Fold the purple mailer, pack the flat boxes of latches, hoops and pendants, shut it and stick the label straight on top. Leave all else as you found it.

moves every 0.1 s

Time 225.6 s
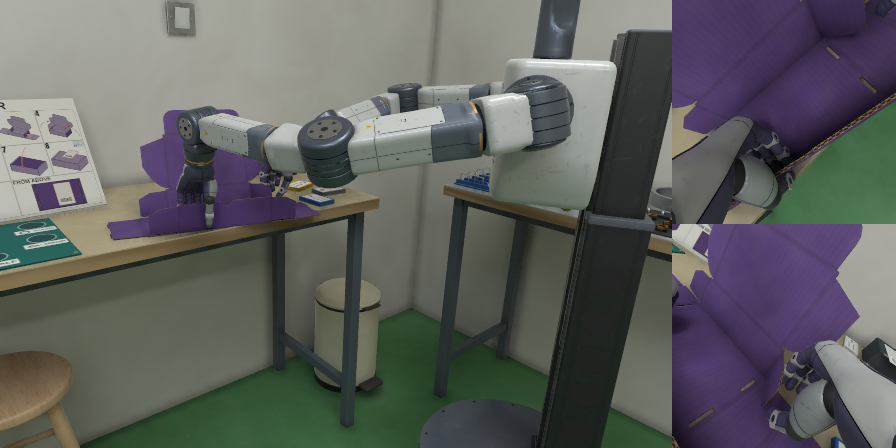C518 R462580558472596498422479559030t515524624i521569626m504569626r488570622l472572609e549526609 L433588514515594469544465417000t515459621i521445622m505443622r488437620l472441609e499538461

R477499476514505505500e477499460
R474501484515508503500e475500451
R473505489514512501500i501501500e479505448
R473506494511515501500e485515449
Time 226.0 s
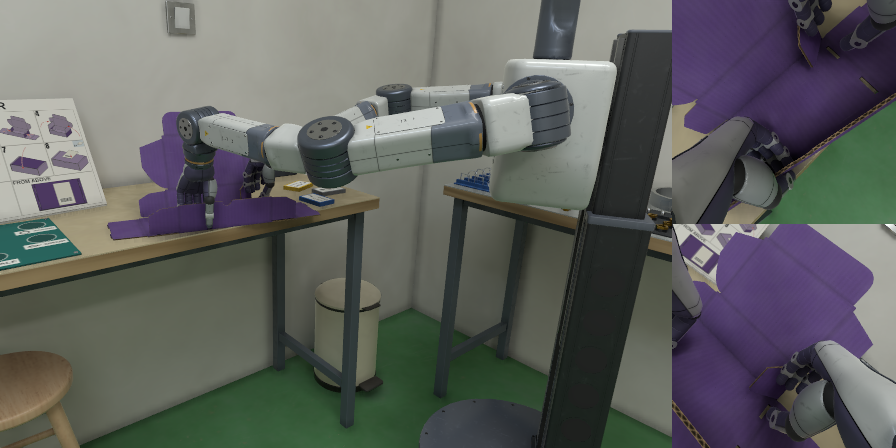C518 R452580552470593521432464563029t515524624i521568625m504569626r488570622l472572609e540527589 L433588514516594469544465417000t515459621i521445622m505443622r488437620l472441609e499538461

R474509498508516500500e489526446
R476511502507517500500i501502500e495525444
R490506503503507500500e499517477
R507494501498493500500i500502501e505506527
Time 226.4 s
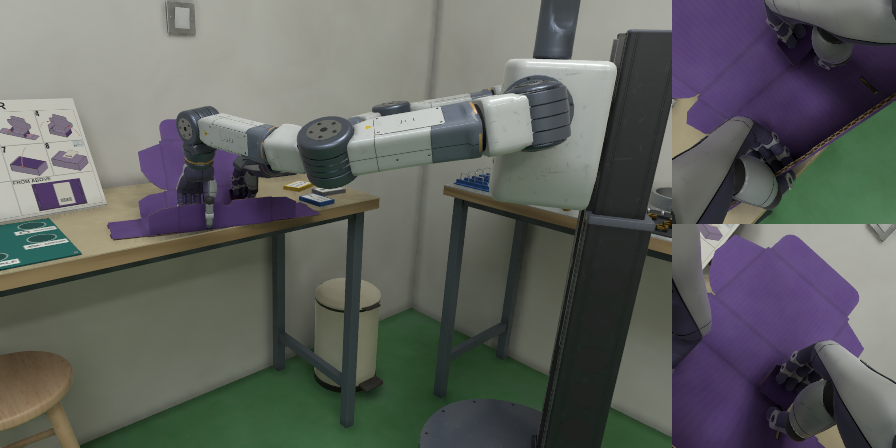C518 R445582552474591532443459571030t515524624i522569625m504569626r488570622l472572609e537536570 L433588514516594469543465417000t515459621i521445622m505443622r488437620l472441609e499538461

R517482503494486500500
R521475502492485500500
R527474493491488500500
R532477484490493499500e509489529
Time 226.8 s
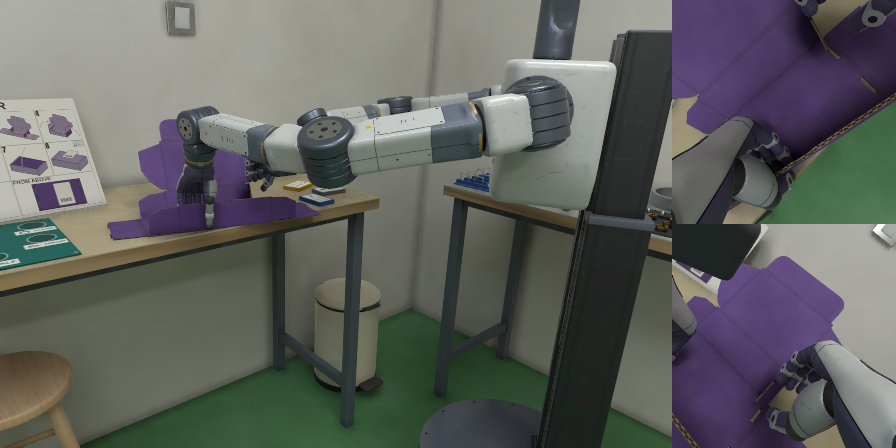C518 R457571550468594514429467562030t515524624i521570626m504569626r488570622l472572609e542534591 L433588514516594469544465417000t515459621i521445622m505443622r488437620l472441609e499538461

R535486476491500499500i500499500e503491511
R536495470493505499500e498498496
R530512471495505499500e497510489
R520530479497504499500e499517490
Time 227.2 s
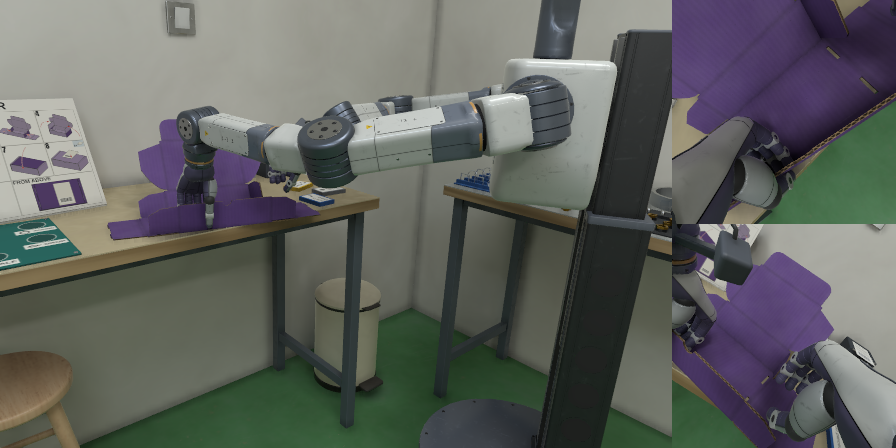C518 R471572539469595507432473569030t515524624i521569626m504569626r488570622l472572609e542533592 L433588514516594469544465417000t515459621i521445622m505443622r488437620l472441609e499538461

R508533496498502498500
R495524512499501497500
R484513521499501496500
R477506521499500496500
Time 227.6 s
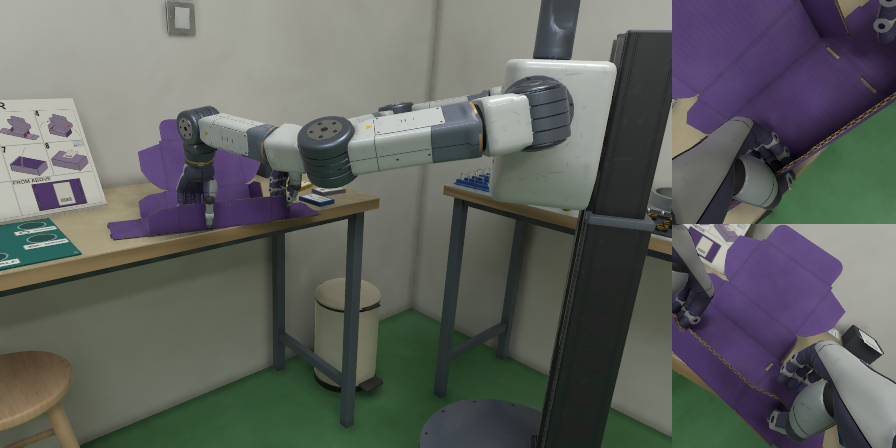C518 R469580544473596506433477570031t515523624i521569626m504569626r488570622l472572609e543538593 L433588514516594469544465417000t515459621i521445622m505443622r488437620l472441609e499538461

R472502515498497497500
R469501508497492499500
R472501501497487502500t500502500
R477501496497484503500t500503500
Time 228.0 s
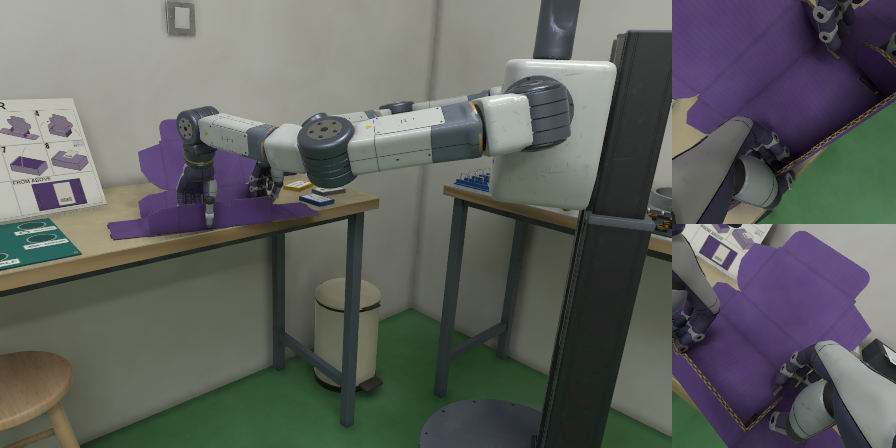C518 R458581546473596499423479561032t514523624i522569626m504569626r488570622l472572609e544537594 L433588514516594469544465417000t515459621i521445622m505443622r488437620l472441609e499538461

R482501493497483503500t501503500
R484502491497482502500t501503500
R485502488497482501500
R486502485497482501500
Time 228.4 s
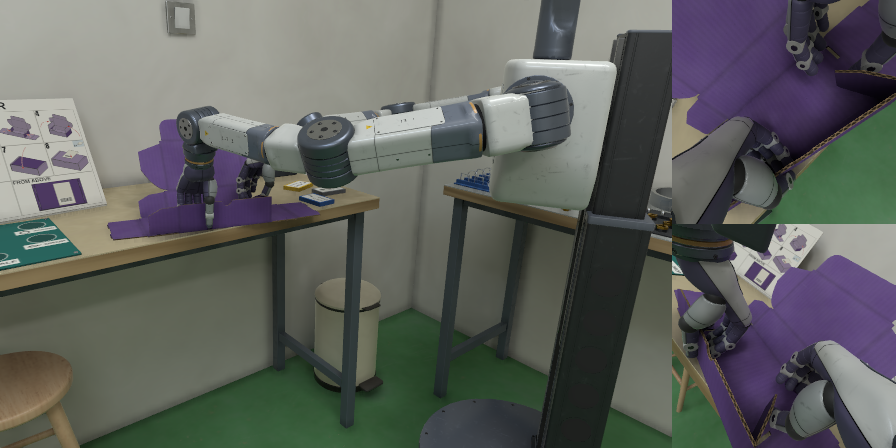C518 R451580541473595488410480539030t514525625i521569626m504569626r488570622l472572609e545538597 L433588514516594469544465417000t515459621i521445622m505443622r488437620l472441609e499538461

R488502480498483501500
R490502474499486501500t502501500
R494501485
R500498504500502500500
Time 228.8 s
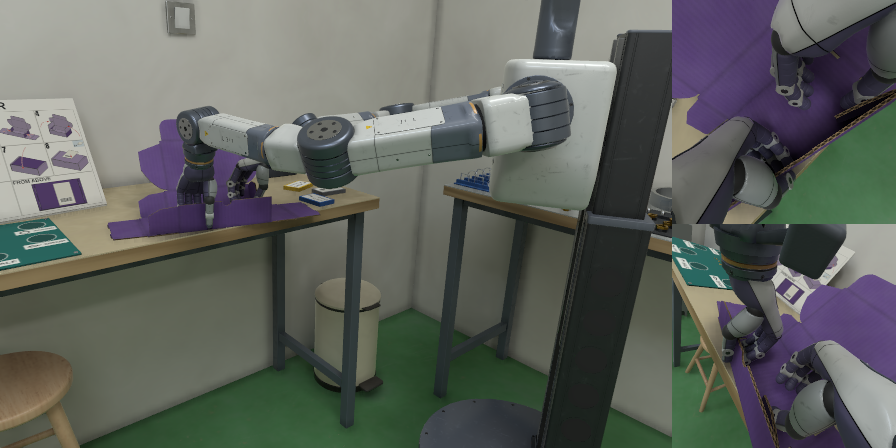C518 R449581533474595482405479525029t515525625i521569626m504569626r488570622l472572609e544539595 L433588514516594469543465417000t515459621i521445622m505443622r488437620l472441609e499538461

R504495518500509500500e503496509
R505492519500511499500e503493509
R506489515501513499500t501499500e501492505
R507485512502514499500t500499500
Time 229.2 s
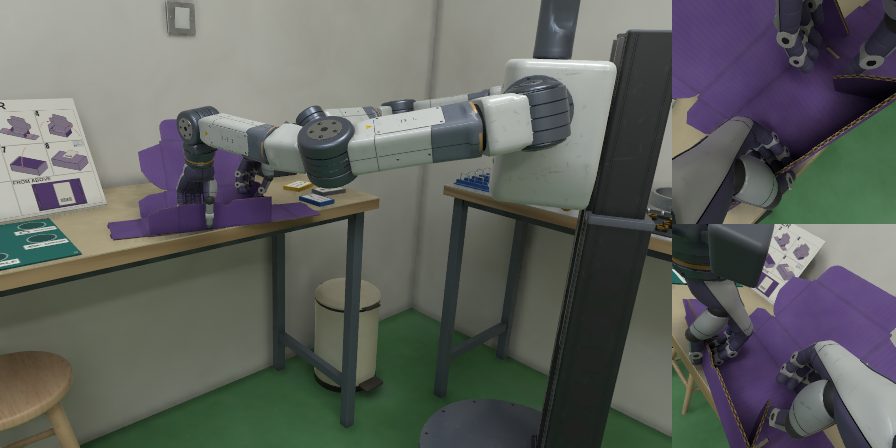C518 R452576541472595488411479541029t516525625i521569626m504569626r488570622l472572609e545536598 L433588514515594469544465417000t515459621i521445622m505443622r488437620l472441609e499538461

R508483510502515498500t499499500
R508482509502515498500t499498500i500501500m500502500r500501500l500501500
R512484506502510499500t499486500i500513500m500513500r500512500l500513500
R518485502t500480500i500520500m500519500r500516500l500519499
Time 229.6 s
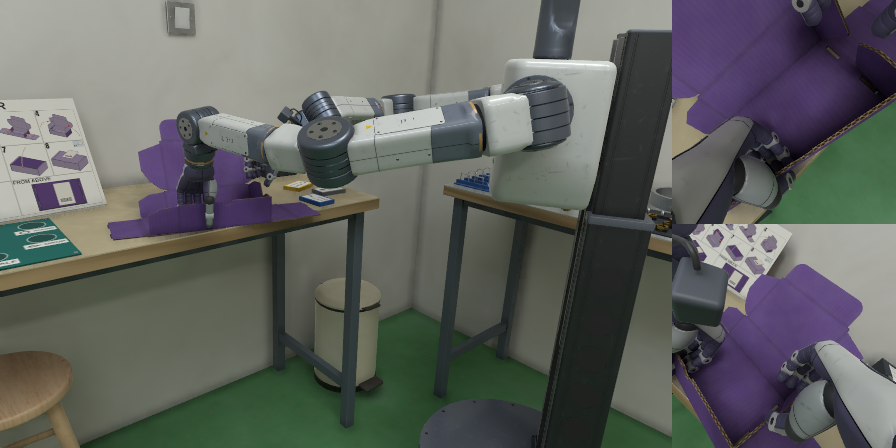C518 R458567545471596495419479555046t515517625i522577626m504577626r487577622l472581610e544533598 L433588514516594469544465417000t515459621i521445622m505443622r488437620l472441609e499538461

R522487501m500516500r500514500e506492514
R523488501m500508499r500509500
R516492501
hold
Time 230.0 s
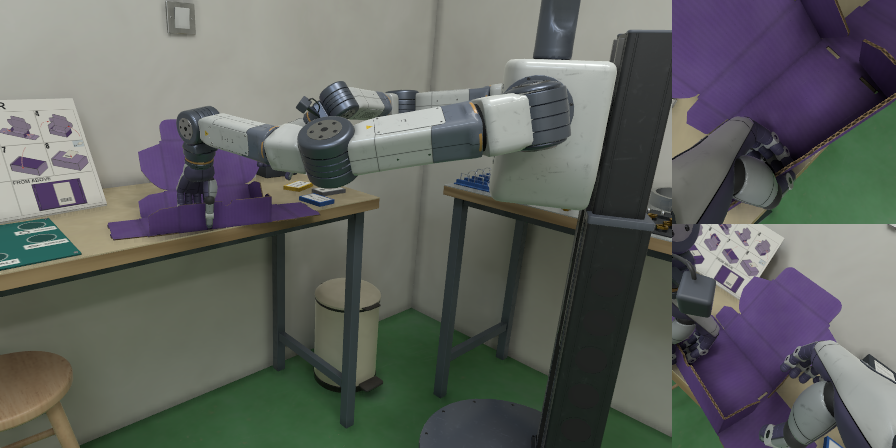C518 R467563545471596495420479555070t515505625i522589626m504589625r487589622l472591608e546530603 L433588514515594469544465417000t515459621i521445622m505443622r488437620l472441609e499538461

hold
R498502499500500499500
hold
hold
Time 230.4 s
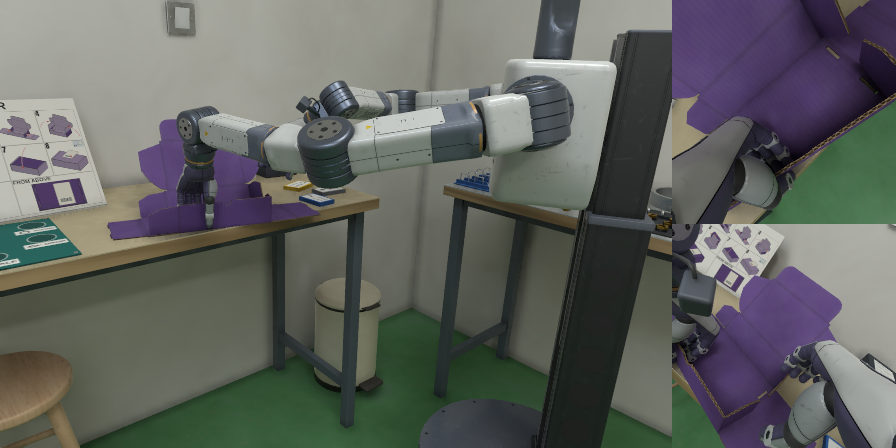C518 R467563545472596495419479555070t515504625i522589626m504589625r487589622l472591608e546530603 L433588514515594469544465417000t515459621i521445622m505443622r488437620l472441609e499538461

R512509497503500501500 L500516496
R531519493508499503500 L500520496
R541525492510498505500e505510505 L501521496
R543527491510498505500e504509504 L501520495
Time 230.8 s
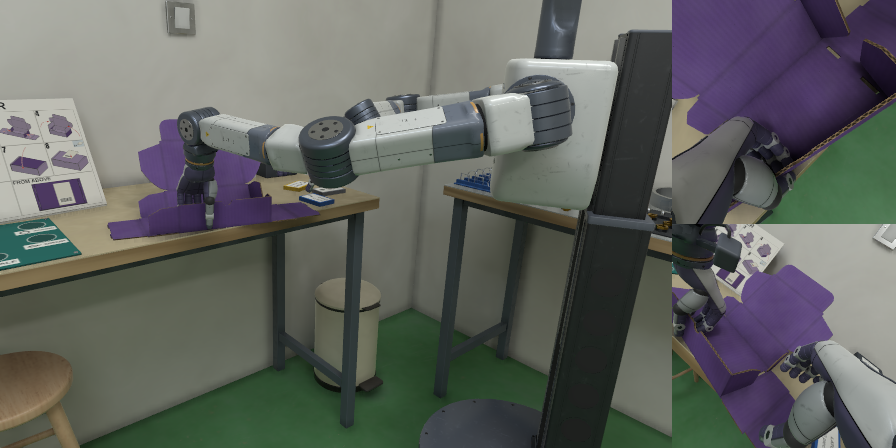C518 R481570543466594505420468551070t515504625i522589626m504589625r487589622l472591608e548533605 L433589514515594469544466417000t515460622i521447622m505445621r488438620l472441609e499538462

R542527492510498504500e502511499
R542527491511498504500e500514495
R541529491510499504500e498516490 Lr500499501
R539532492510499504500e497518487
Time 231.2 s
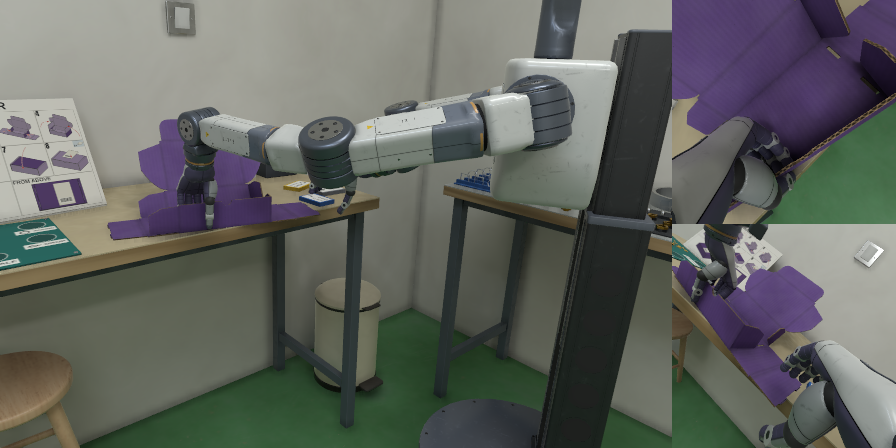C518 R500581540458589518422455543070t515504625i522589626m504589625r487589622l472591608e548539603 L432589514515594469544466417000t515460622i521447621m505445621r488439620l472441609e499538461

R527536495508499503500e499520488
R512541498e502521491
R499544502e505520495
R492544504501500499500e506519497
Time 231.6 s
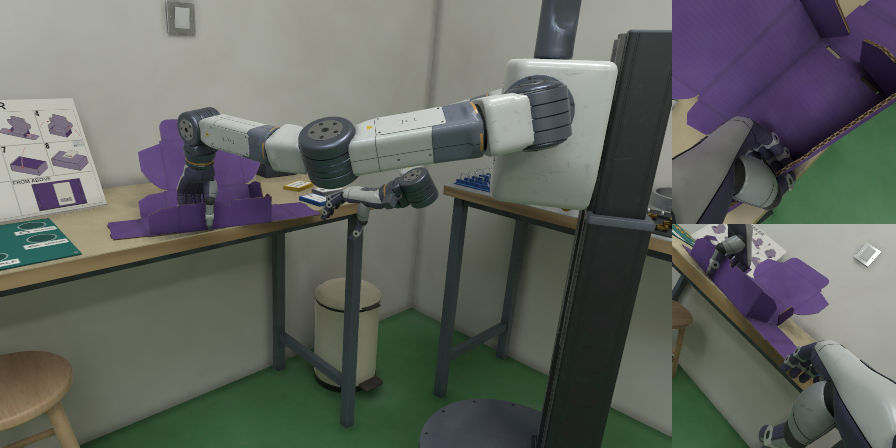C518 R505598540456587523423450540070t515504625i522589626m504589625r487589622l472591608e549548599 L432589514515594469544466417000t515460622i521447621m505445621r488439620l472441609e499538461

R484530509e505509502
R478513514500499500500e503497508
R482494513500499501500e501488511
R491479508501500503500
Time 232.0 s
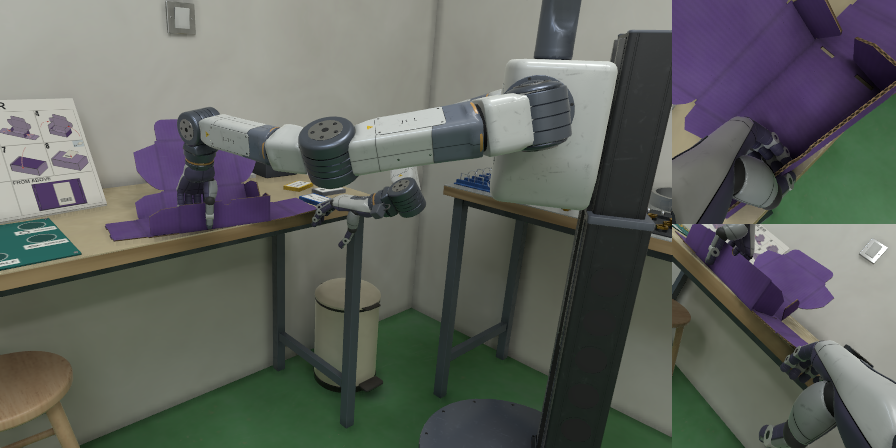C518 R500602544455586523423449539069t515504625i522589626m504587625r487589622l472591608e550548601 L432589514515594470544466417000t516460622i521447621m505446621r488439620l472441609e499538462

R496470505500499504500m500504501
R496469505498498503500
R492469505497497503500m500504500e502480513
R488471505496497504500e503480514
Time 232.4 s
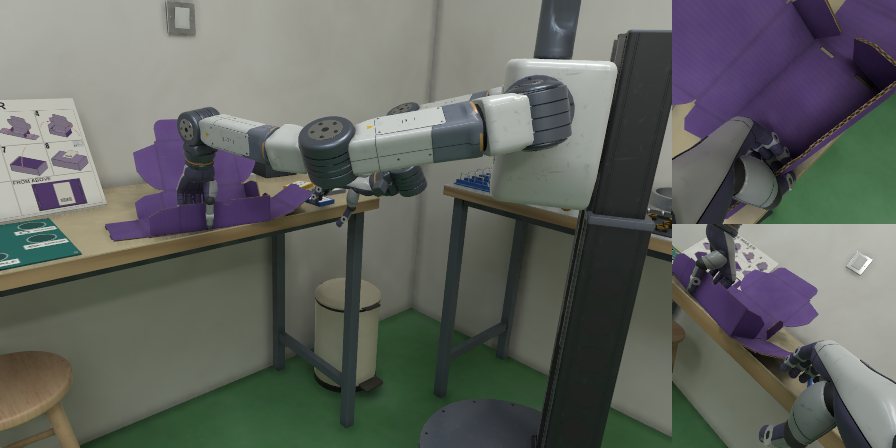C518 R498587546448583519426445538070t515504625i522589626m504590626r487589622l472591608e551541606 L432589515515594469544466417000t516460622i521447621m505446621r488439620l472441609e499538462

R483474505496497505500e504483513
R478478507496498506500m500499500e505487512
R473480509495500508500i499505499e504490509
R471485509495501509500i498506499m500498500e502494504 Lr500499501
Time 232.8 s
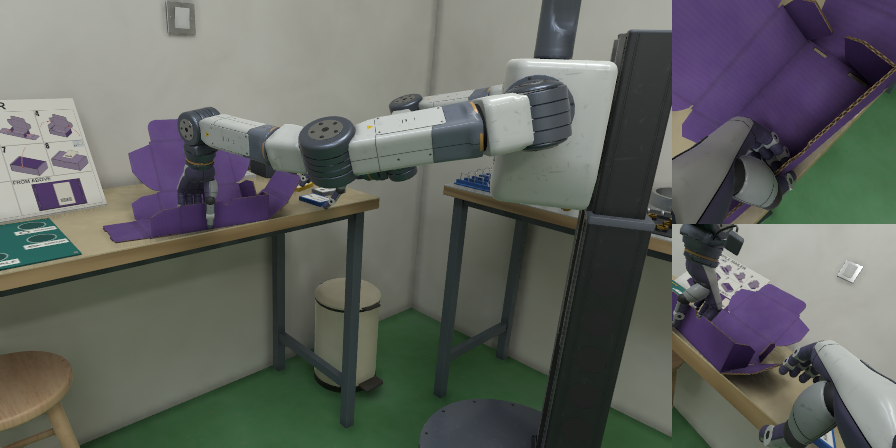C518 R489577548439579512430440540068t515504625i522584626m504590625r487589622l472591608e552535611 L433589515515594470544466417000t516460622i521446622m505446622r488439620l472441609e499538462

R469488508495503509500i498508499e500498501
R467491508495504509500i498508499e499501499
R467494506496505509500i500504500e495503492
R467496504497507509500
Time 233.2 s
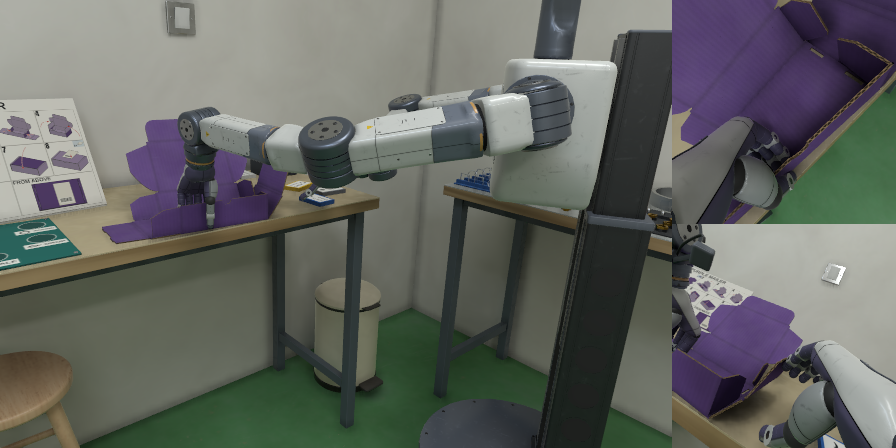C518 R476572551430570512442434548071t515504625i520592625m504590625r487589622l472591608e552535610 L433589515515594470544466417000t516460622i521446621m505446622r488440620l472441609e499538462

R469499502498510509500
R473502501499513510500i501500500
R475504500499514510500 Lt502481492r500500501
R476504500499514510500i501499500e487512468
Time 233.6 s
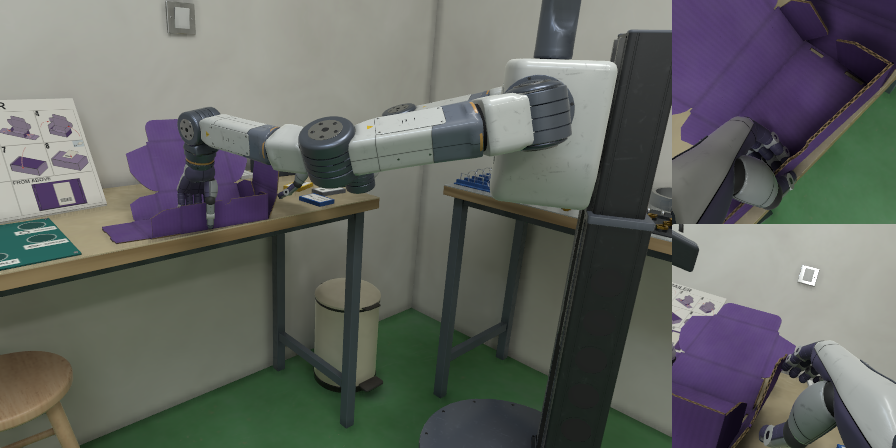C518 R466571552424561522460429558071t515504625i520592625m504589625r487589622l472591608e547541599 L433589515515594470544466417000t516460622i521446621m505446622r488440620l472441609e499538462

R478505501498512507500i501499500e490509473
R481506501496507504500t500501500i501498500m500499500r500499500l500499501e494509481 Lr499500500
R486507502492507503500t500504500i501497500e497508487
R493506503488509501500t501510500i500495501m500497500r500498500l500498501
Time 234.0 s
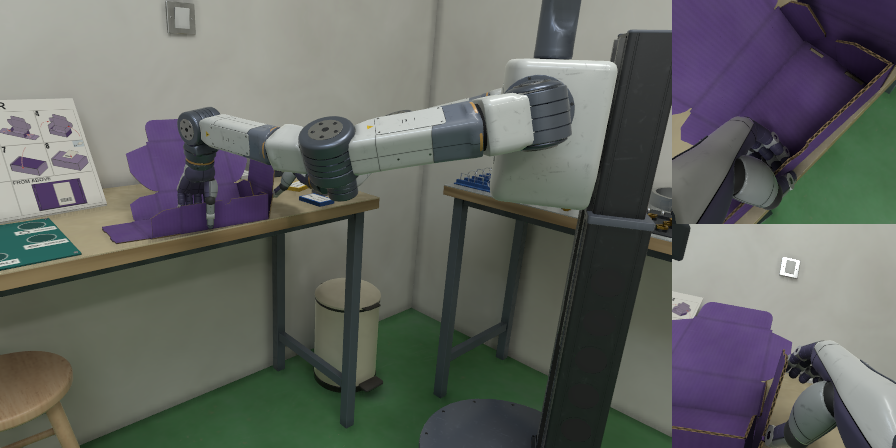C518 R459573553423557529476432570068t513506624i521589625m504589625r487589622l472590609e544544590 L433589515515594470544466417000t516460622i521446621m505446622r487441620l472441609e499538462

R498505504486510500500t502517499i500491500m500495499
R499505504485511500500t503517499i500491500m500494499r500498500l500498500
R499506504485511500500t502494500i500501500m500499500
R499505504485511500500t502489501i500502500m500499501r500496500l500498500
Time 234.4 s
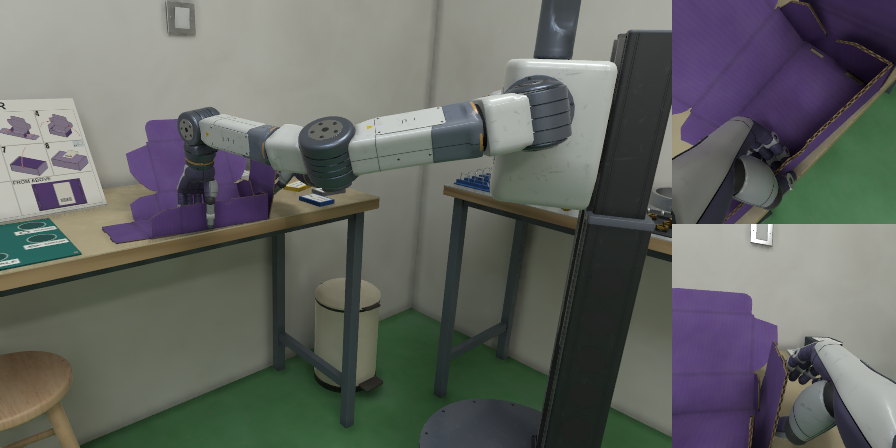C518 R460574555427563528487448584049t514519624i521581626m504584625r488587622l472588609e544549587 L433589515515594470544466417000t516460622i521446621m505446622r487441620l472441609e499538462

R498505504485508500500t502483500i500506500m500503501r500501500l500502500
R497506504485503501500i500501500m500501500r500500499l501500500
R496506505486499501500t503486499i500505500m500505500r500504500l501502500e506504512
R496506505488497502500i500503500m500503500l500502499e507502515
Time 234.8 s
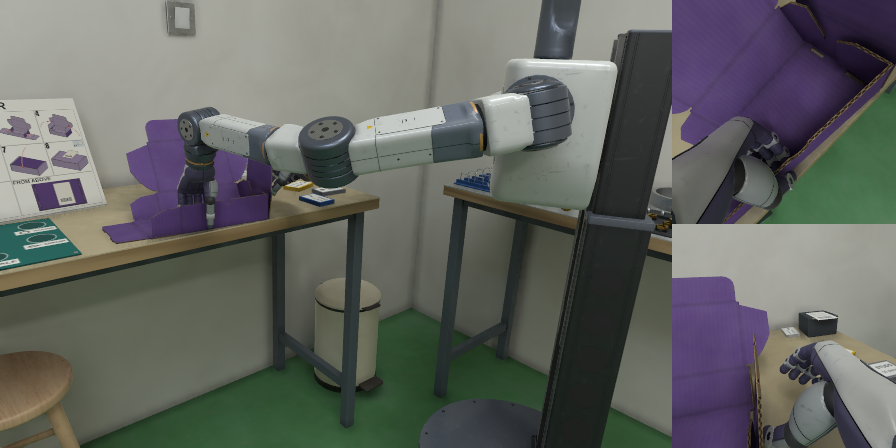C518 R460576558428568516493470595070t514503624i521587626m504587625r487588622l473589609e546552589 L433589515515594470544466417000t516460622i521446621m505446621r487441620l472441609e499538462

R496505504489496502500t504489499i500505500m500505500r500505500l499505499
R496506504488495501500t504491499i500504500m500504500r500504500l500504499
R495506504488495501500t504491499i500504500m500505500r500504500l500504499
R495506504489495502500t503492499i500504500m500504500r500504500l500503499
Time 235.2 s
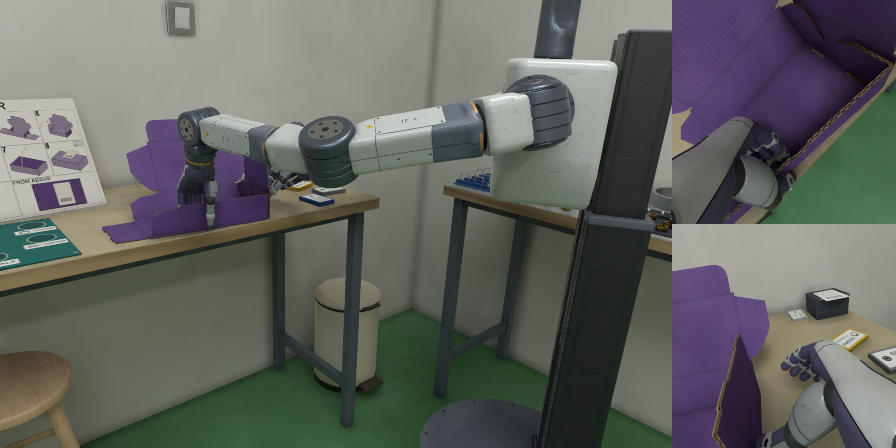C518 R460578559426567499486486598083t515495623i521593626m504593626r487593622l472594607e550554596 L433589515515594470544466417000t516460622i521446621m505446621r487441620l472441609e499538462

R495505504489495502500i500504500m500504500r500504500l500503499
R495505504490495501500t503494500i500504500m500504500r500504500l500503498
R494505504492494501500i500503500r500503500l500503499
R493505503493494501500t503496500i500504500m500504500r500504500l500504498
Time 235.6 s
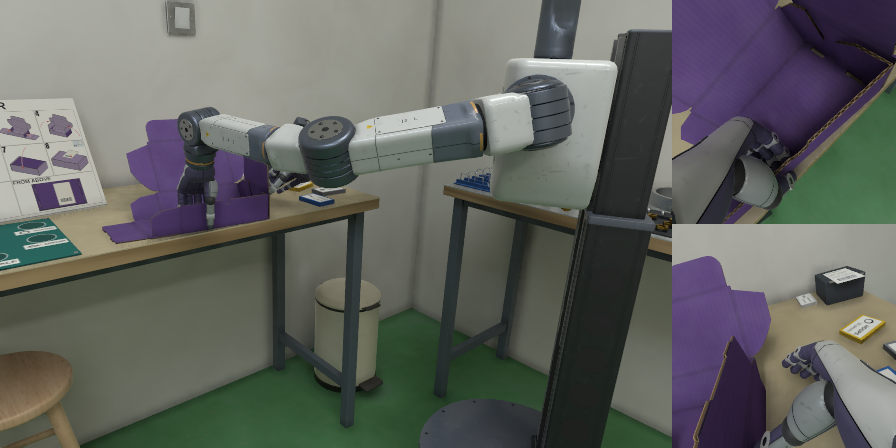C518 R459579560425564483478500598094t516489623i521598626m504597626r487598622l472597606e555556602 L433589515515594470544466417000t516460622i521446621m505446621r487441620l472441609e499538462

R493506503494494500500t502498500e508499513
R494505503494493500500t502500500
R495504502496495500500t502501501
Rt502503501
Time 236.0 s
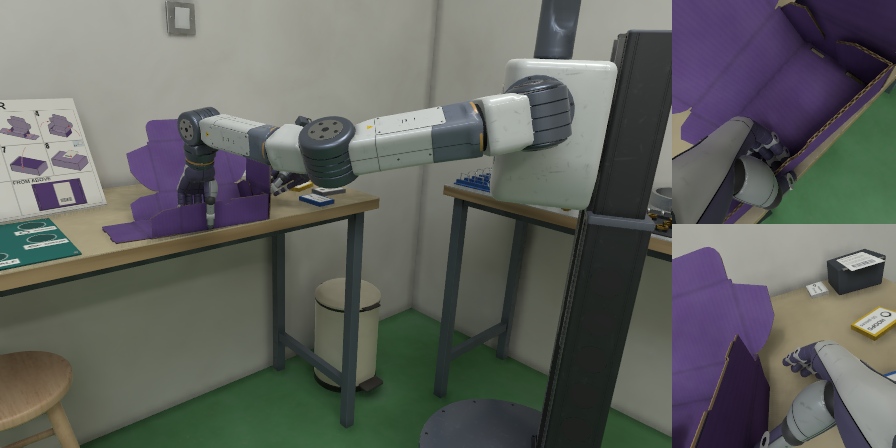C518 R457580561427562473470506595096t516488623i521600626m504600626r487600622l472600605e558556607 L433589515515594470544466417000t516460622i521446621m505446621r487441620l472441609e499538462

Rt501504501
Rt501504501
Rt501504501
R492503503500498500500
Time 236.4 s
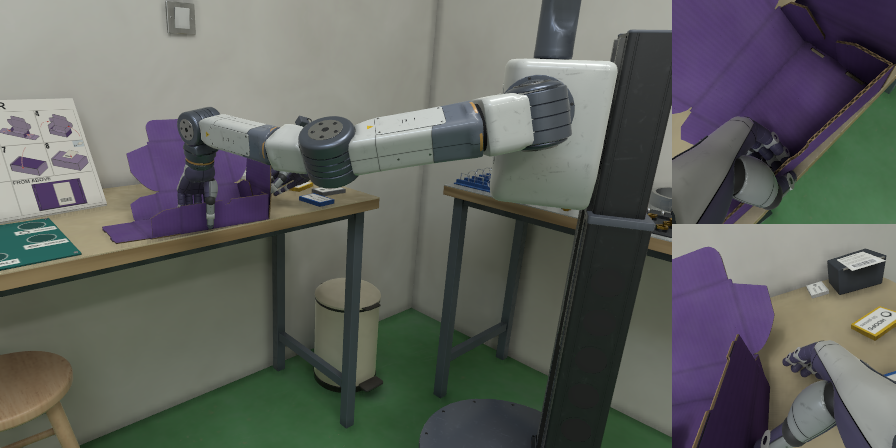C518 R457580561427562472469506595093t515492624i521600626m504600626r487600622l472600605e558556607 L433589515515594470544466417000t516460622i521446621m505446621r487441620l472441609e499538462

R485503507500494500500t501503501
R481502509500492500500
R482502509500491500500t502503500
R486502507500493500500t502503500
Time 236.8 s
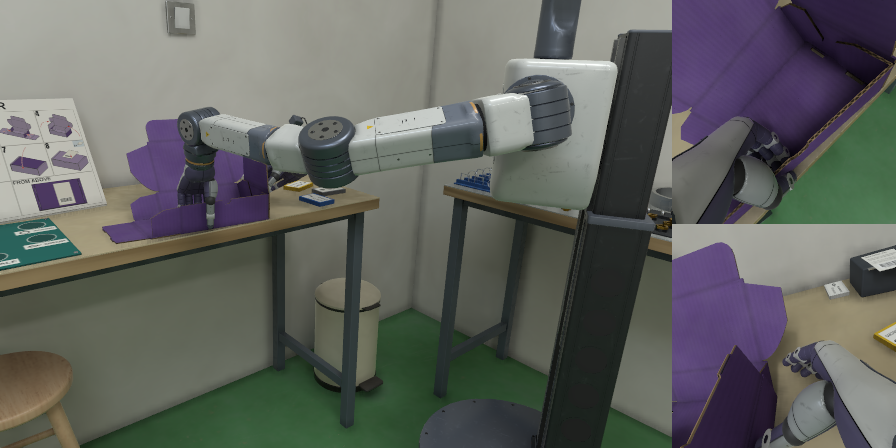C518 R451580564430562463458506591091t515494624i521600626m504600626r487600622l472600605e559555610 L433589515515594470544466417000t516460622i521446621m505446621r487441620l472441609e499538462

R492502503l500501500
R493503498499495498500t501501500
R491504497498488497500e502491508
R489505497497483497500
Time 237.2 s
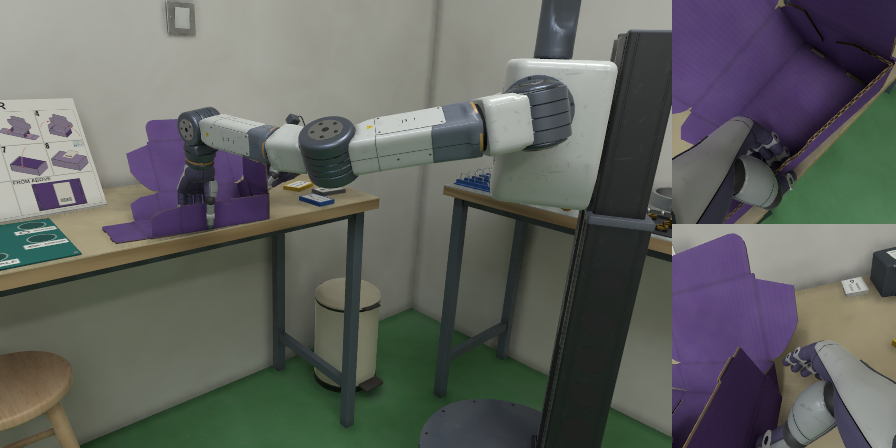C518 R450580564435562456449508586090t515495624i521600626m504600626r487600622l473600605e560552612 L433589515515594470544466417000t516460622i521446621m505446621r487441620l472441609e499538462

R489506497496482497500t501501501i500498500m500498500r500499500l500499501
R490505496497486497500t501504501i500499500m500499500r500498500
R493503496498491498500t501509501i500497501m500499500r500496500l500498501
R495502495499495499500t501514501i499495501m500498500
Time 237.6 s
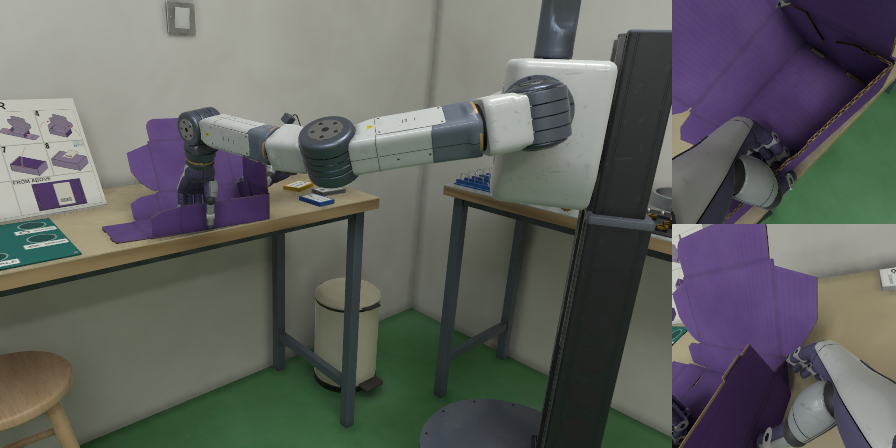C518 R447581561449562440432514572084t514500625i521599626m504599626r487597622l473598606e560549614 L433589515515594470544466417000t516460622i521446621m505446621r487441620l472441609e499538462

R497501496t501515501i499493501m500497500r500497500l500498501
R497501495500501500500i500495501
R497501494500503500500t502510500i500495500m500497500r500497500l500497501
R497502494t503509500
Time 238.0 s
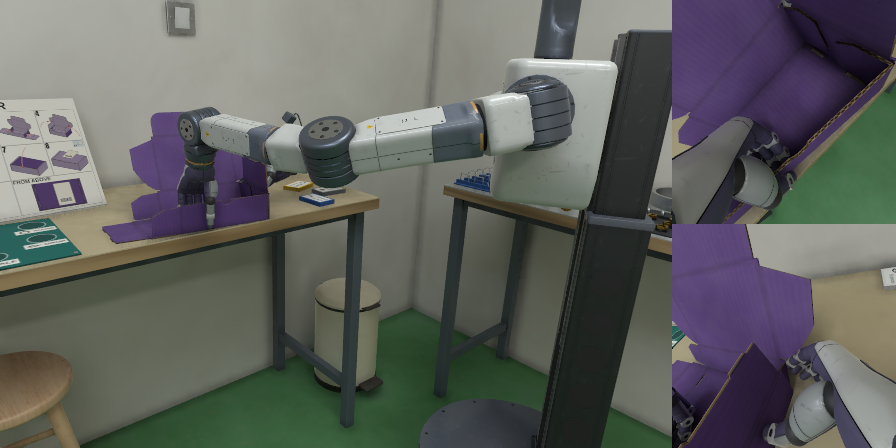C518 R448580560449561440432514572073t511507625i520594627m504596626r487595622l473595607e560549614 L433589515515594470544466417000t516460622i521446621m505446621r487441620l472441609e499538462

R497502493501502500500t504509500i500495500m500497500r500497500l500498501
R497503493501503500500t505509500i500495500m500496500r500497500l500498501
R497503492t505509500r500497500l500497501
R496503491501503500500t506509500i500494500m500496500r500496500l500496501
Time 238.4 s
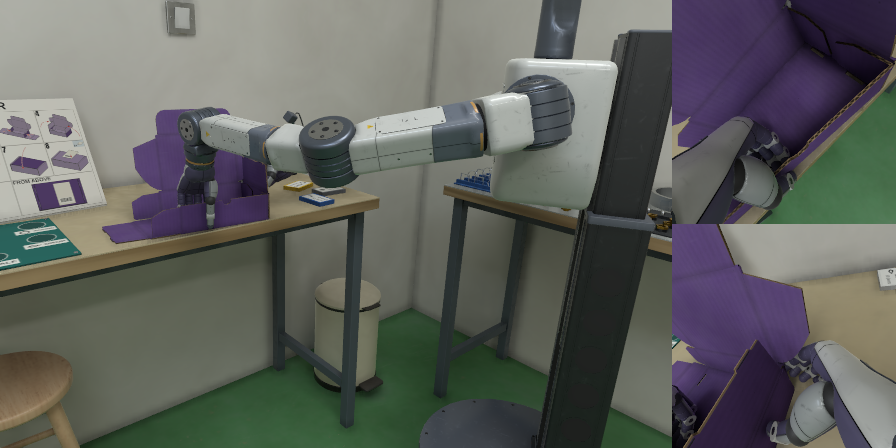C518 R449580559448562441433514573064t509512625i520590626m504591626r487591622l473592608e560550614 L433589515515594470544466417000t516460622i521446621m505446621r487441620l472441609e499538462

R496503491t506509499i500493499m500496499r500496500l500496501
Rt507509499i500492499m500496499r500495500l500496501
R495504493500502500500i500492500m500495500r500494500l500495500
Rt507505500r500494500l500495500
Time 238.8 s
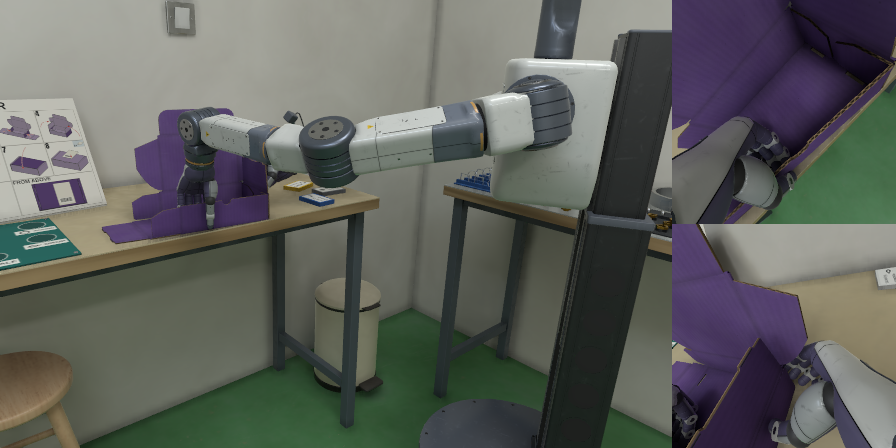C518 R449579558447562442435514574058t508515623i521589626m504587625r488583622l473585609e559550613 L433589514515594469544466417000t516461622i521446621m505446621r487441620l472441609e499538462

Rt507503500i500494500m500497500
Rt507501501i500496500m500498500
Rt507500501
Rm500499500
R495503495t507499501i500498500r500501500l500501500
R494504495t507497501m500500501r500503500l500503500
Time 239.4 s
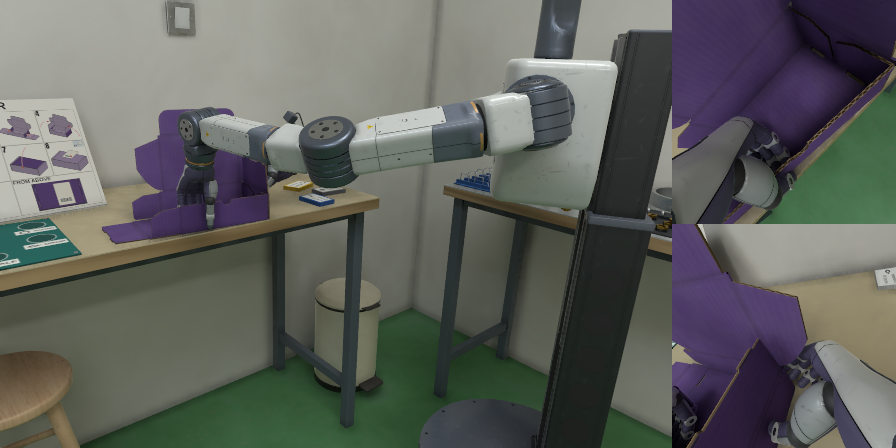C518 R449579558447562442435514575059t508513624i521588626m504586625r488581622l472584609e559550613 L433589514515594469544466417000t516461622i521446621m505446621r487441620l472441609e499538462

R494504496501502501500t507490501i500503500m500505500r500510500l500508499
R494504496t508494501i500499500m500501500r500505500l500505500
R494504496t509487501i500506500m500506500r500509500l500508498
R494503496500502500500t511491501i500501500m500501500r500502500l500501500e497499497
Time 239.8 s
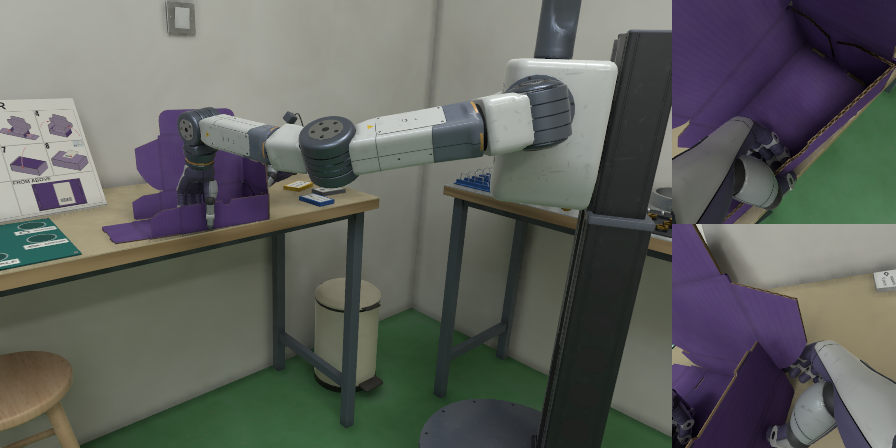C518 R449580559446562443435512575067t507508624i521589626m504589625r487589622l472592608e559550613 L433589514515594469544466417000t516461622i521446621m505446621r487441620l472441609e499538462

R494503496501503501500t513485500i500507500m500507500r500507499l500505498e497499497
R494502496t514488500i500504500m500504500r500504499l500503499
R496502496501506501500t516490499
R499501496501511501500t513495500i500499500m500499500r500499500l500499500 L500519495
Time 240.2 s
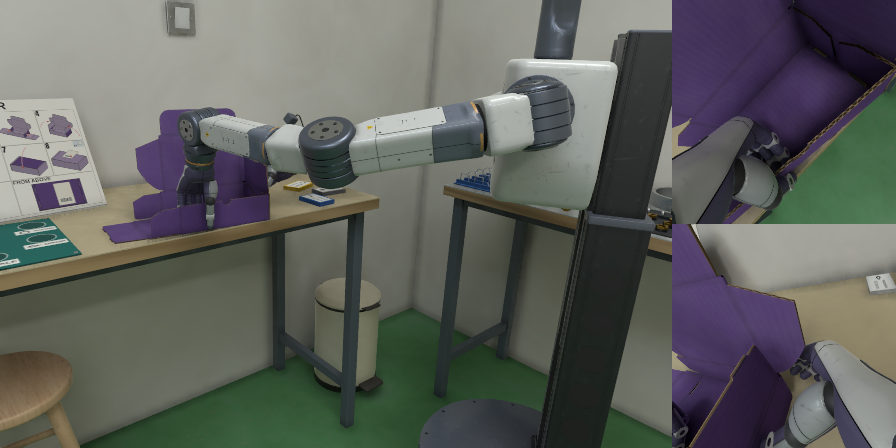C518 R449580560442562448439509579086t510494624i521595626m504595626r487595621l472596607e559550613 L433589514515594469544466417000t516461622i521447621m505447621r487441620l472441609e499538461

R502501494501514501500t507502501i501500500m500499500r500499500l500499500
R502500494501516501500t506509502i500497500m500498500r500498500l500499500
R501500494502516502500t506513502i500495500m500497499
R500501495503516502500t507514502i500495501m500497500r500497500l500498501
